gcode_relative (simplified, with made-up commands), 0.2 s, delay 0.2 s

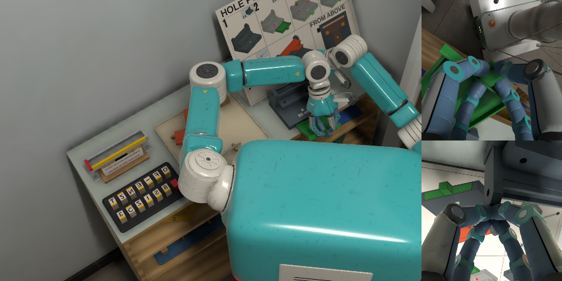R 566 57 96, 34 50 -80, -28 86 42, 3, tips 0 -7 122, 7 0 122, 0 9 123, -9 0 123. L 375 -7 59, -32 -22 -92, -76 -52 39, 16, tips 0 13 122, 12 0 122, 0 -17 122, -12 0 122. Base. Camera -569 79 1415, 54 15 -83, 14 -99 -9

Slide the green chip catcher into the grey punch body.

T1 G91 G1 X0.0 Y0.0 Z0.0 A0.0 B0.0 C0.0 S23.0
T1 M100 (index) 0.9 0.0 -0.3
T2 G91 G1 X3.0 Y3.4 Z-0.1 A-0.1 B0.1 C0.2 S1.7
T2 M100 (middle) 0.0 0.3 1.2
